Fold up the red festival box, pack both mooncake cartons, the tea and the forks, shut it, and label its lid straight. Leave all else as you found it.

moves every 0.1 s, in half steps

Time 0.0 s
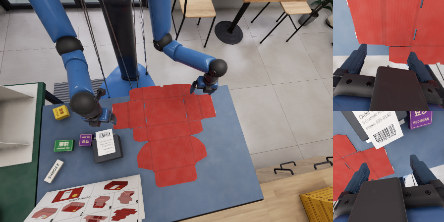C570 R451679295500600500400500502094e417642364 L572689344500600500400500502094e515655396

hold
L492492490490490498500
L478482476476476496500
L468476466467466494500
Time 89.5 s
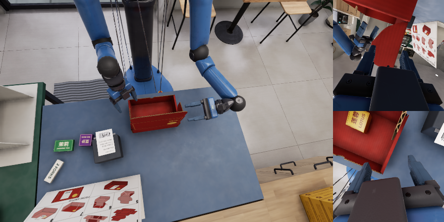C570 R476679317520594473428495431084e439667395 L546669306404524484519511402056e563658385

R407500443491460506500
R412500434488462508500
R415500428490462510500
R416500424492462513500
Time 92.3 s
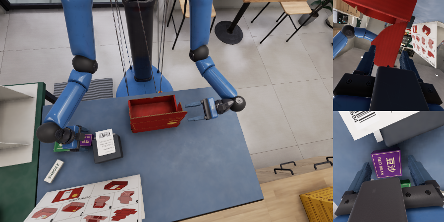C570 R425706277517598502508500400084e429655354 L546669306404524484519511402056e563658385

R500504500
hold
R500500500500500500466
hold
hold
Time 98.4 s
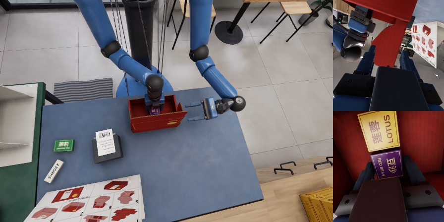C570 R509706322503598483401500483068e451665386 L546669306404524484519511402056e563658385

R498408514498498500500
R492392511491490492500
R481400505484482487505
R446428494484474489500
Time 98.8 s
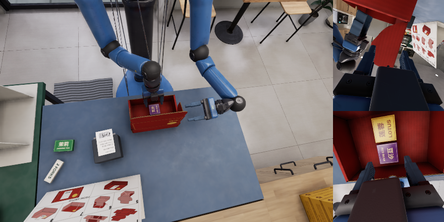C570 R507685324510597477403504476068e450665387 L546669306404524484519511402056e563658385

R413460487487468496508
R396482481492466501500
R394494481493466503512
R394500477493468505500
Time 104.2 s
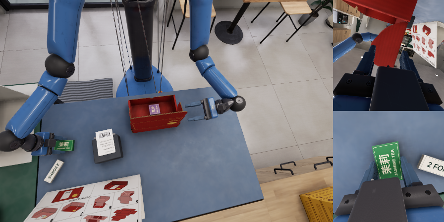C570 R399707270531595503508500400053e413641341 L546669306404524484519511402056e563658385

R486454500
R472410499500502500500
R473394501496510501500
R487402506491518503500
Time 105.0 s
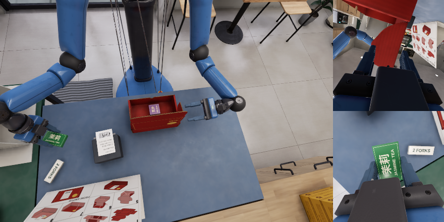C570 R404680276526594478478484404053e417652354 L546669306404524484519511402056e563658385

R592494555495538491500
R596498556500538488500
R596500556504538489500
R595500558506536489500
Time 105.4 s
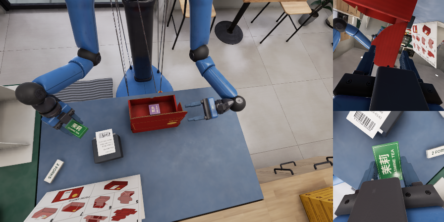C570 R424679288525593472450487414053e429662370 L546669306404524484519511402056e563658385

R595500560508536491500
R595500560510536492500
R595500560510536492500
R595500558509536494500
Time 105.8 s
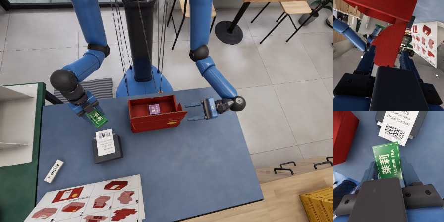C570 R445679301522593471428495430053e436666385 L546669306404524484519511402056e563658385

R593500557509536495500
R593500559511536498500
R594502555508538499500
R596502552506538499500
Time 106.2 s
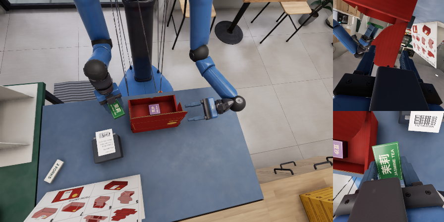C570 R465680313514595472412499453053e439667394 L546669306404524484519511402056e563658385

R600500542502538498500
R602500530500540498500
R595510503500534498500
R583526470500524498500
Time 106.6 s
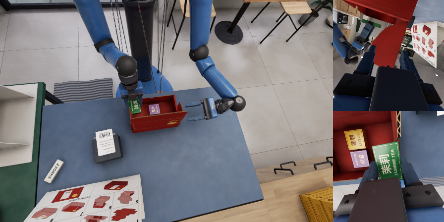C570 R486681317506595469402499478053e442666392 L546669307404524484519511402056e563658385

R555526463500514498500
R524512480
hold
hold
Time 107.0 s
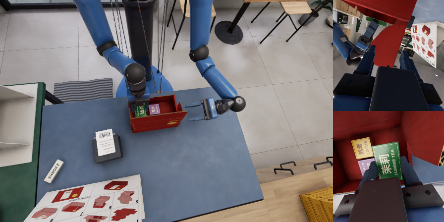C570 R491684313505595469402500482053e446666388 L546669306404524484519511402056e563658385

R500498500500500500500
hold
R500508498
R500540500
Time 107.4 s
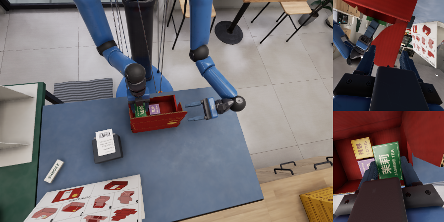C570 R491686313505595469402500482053e446666388 L546669306404524484519511402056e563658385

R500572502
R500582502
R500578502
R500560502
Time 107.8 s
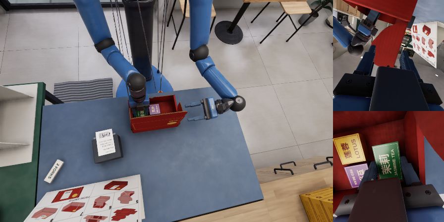C570 R491703313505595470402500482053e442666393 L546669307404524484519511402056e563658385

R500536500500500500512
R500516500
hold
hold
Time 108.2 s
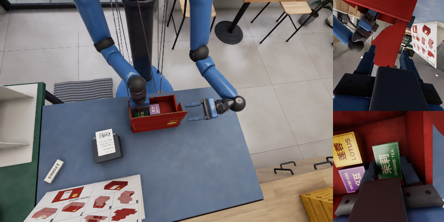C570 R491706313505595470402500483060e441666394 L546669306404524484519511402056e563658385

hold
hold
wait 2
R498456514
R493410527
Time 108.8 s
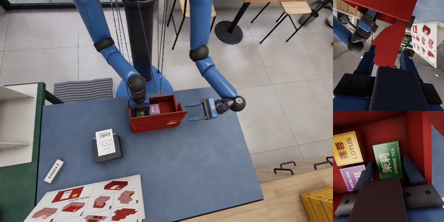C570 R491703314505595470402500483065e441667394 L546669306404524484519511402056e563658385

R490394531500504500500
R483400525500508500497
R451424512498510498500
R418454495496512497495
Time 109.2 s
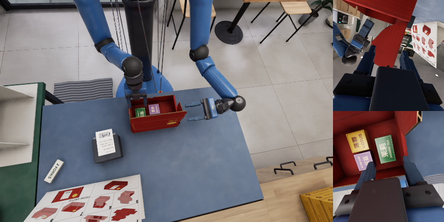C570 R485682319505595468401501487062e442666393 L546669307404524484519511402056e563658385

R401480476498514500500
R400494460502514502500
R406498445504514503500
R412500434504514503500
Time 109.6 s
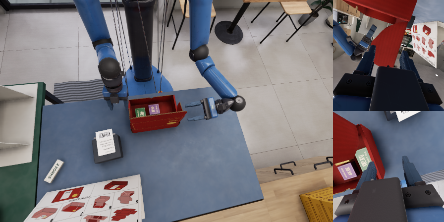C570 R464679311502595468400501497060e440666393 L546669307404524484519511402056e563658385

R418500426502514502500
R420500423500514502497
R421498421500514502500
R421498421500514500500
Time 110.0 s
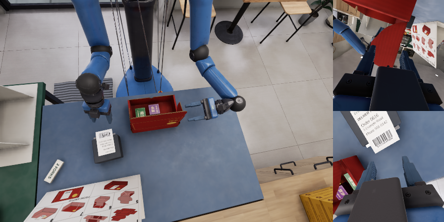C570 R449680296498595469400500506060e440665380 L546669306404524484519511402056e563658385

R421498421500514500500
R421498421500514502500
R421498421498514502500
R423498421498514502500
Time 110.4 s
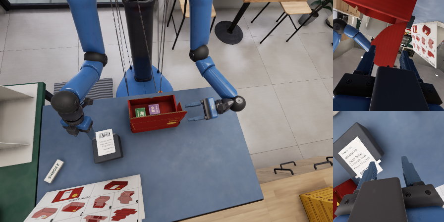C570 R430680277495595470402500518057e436660365 L546669306404524484519511402056e563658385

R423498421500514500500
R421498421500514500500
R421498421498514502500
R423500421498514502500
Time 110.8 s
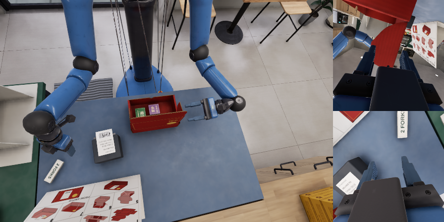C570 R413680260491595471404500528057e430653350 L546669306404524484519511402056e563658385

R423502421498514500500
R424510425500514500500
R436536436500510502500
R452556453498506502500
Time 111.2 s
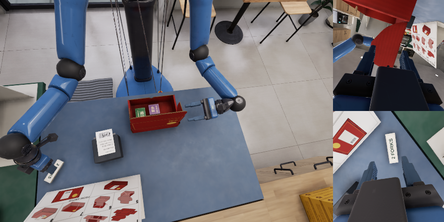C570 R398684244489595472407500537057e423641337 L546669306404524484519511402056e563658385

R474542475498504500500
hold
hold
hold
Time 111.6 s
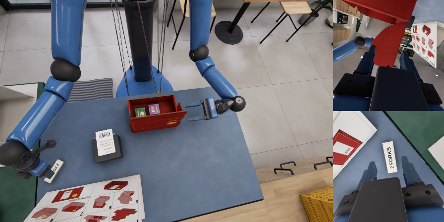C570 R394689240488595472408500539057e421638334 L546669306404524484519511402056e563658385

hold
hold
R498528500
R498554500
